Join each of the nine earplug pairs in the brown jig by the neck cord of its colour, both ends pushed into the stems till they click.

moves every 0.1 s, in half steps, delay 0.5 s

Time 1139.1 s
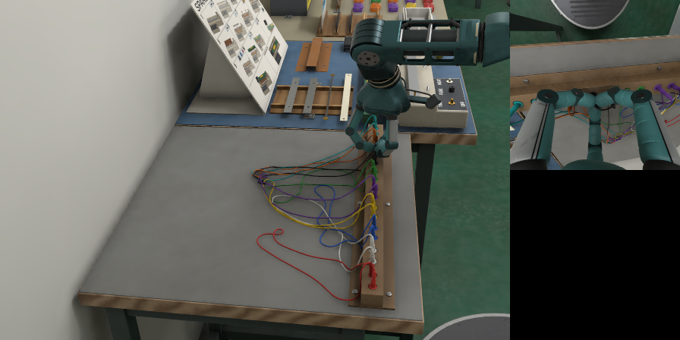C533 R551665506489599489433484428000t500493635i508505635m492504634e607592479

R500494500512500488500t500498499i501501499m498501499
R498492500514500487500t500497499i502501499m497502499
R498492500514500487500i502501499
Rt500498501m499501501
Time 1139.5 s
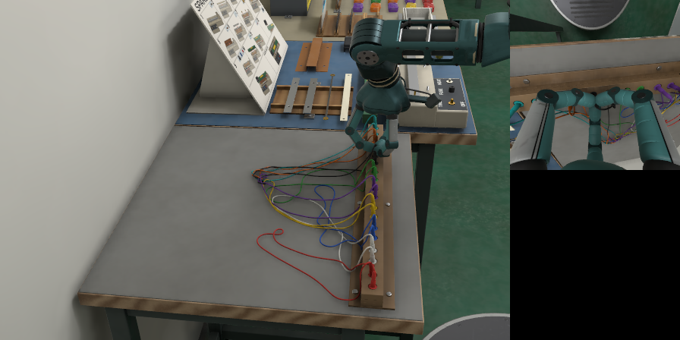C533 R551665506489599489433485428002t500492635i509505636m492505635e607592479

Rt500498501i501501500
R500500500t500498501i501500501m499500501
Rt500504501i497498501m503498501
Rt500504501
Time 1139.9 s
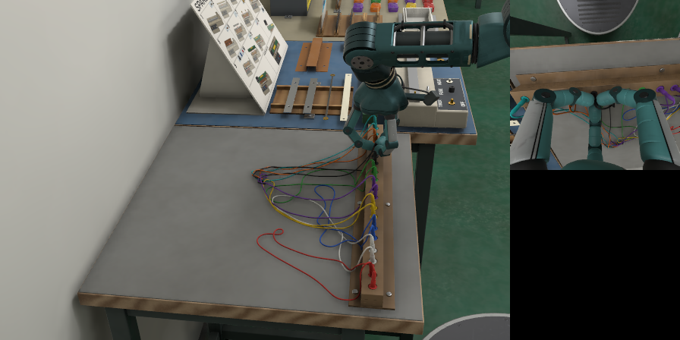C533 R551664506496600496432495427007t500489635i511506635m490506634e604592479

Rt500504501i496498501m503498501
Rt500505500i498499500
Rt500505500i501500500m499500500
R500500500t500501499i498499498m502499498
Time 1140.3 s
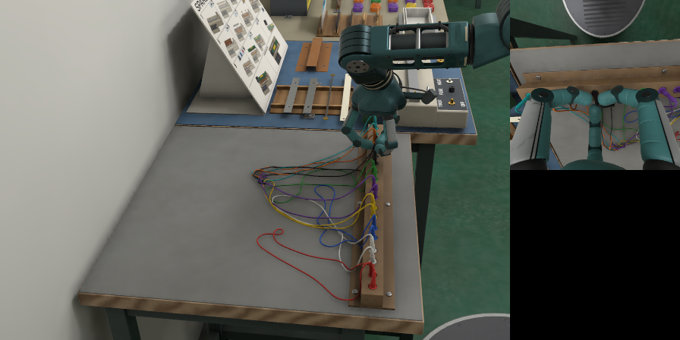C533 R551663506500600500432500427011t500486635i512507635m488507635e602592479

R500502500t500504495i490494493m510494493
R502508500t500509491i484491487m516491487
R502510500t500512490i482490484m518490484
R504512497
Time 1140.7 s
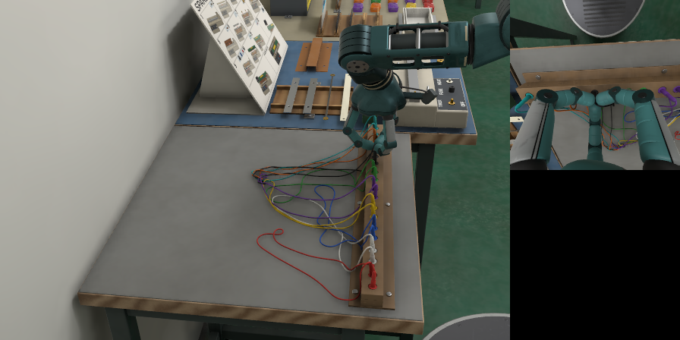C533 R551663506500600500432500427004t500491637i509505637m491505637e602592479

R504512497
R504514499
hold
hold
